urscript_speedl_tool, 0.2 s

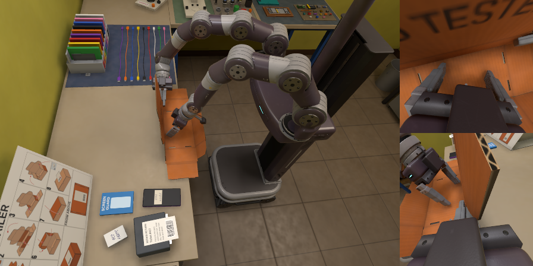R -96 889 753, 5 44 -89, -100 0 -6, 6. L -36 930 655, -40 91 12, 28 0 96, 94. Base. Camera 1709, 8 83 56, 100 -10 0

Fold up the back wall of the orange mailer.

speedl(in_tool([-0.004, 0.003, 0.011, -0.52, 0.09, -0.04]), a=5) # right
rq_move(254) # right
speedl(in_tool([0.001, 0.001, -0.009, 0.00, 0.00, 0.00]), a=5) # left
rq_move(0) # left
set_base([0.000, 0.000, 0.00])
